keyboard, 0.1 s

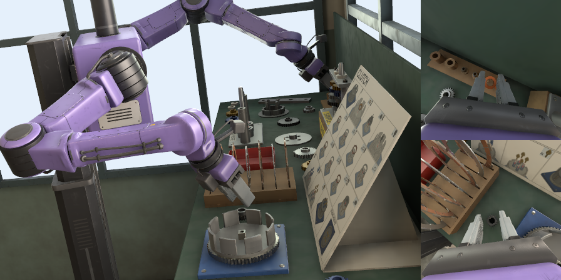R 3 470 1057, 41 85 34, 64 0 -76, 38. L 344 417 1708, 65 75 13, 19 0 -98, 27. Base. Camera 1341, -4 30 95, 99 13 0

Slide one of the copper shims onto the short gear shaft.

L> a6 r3 s2 e4 x27
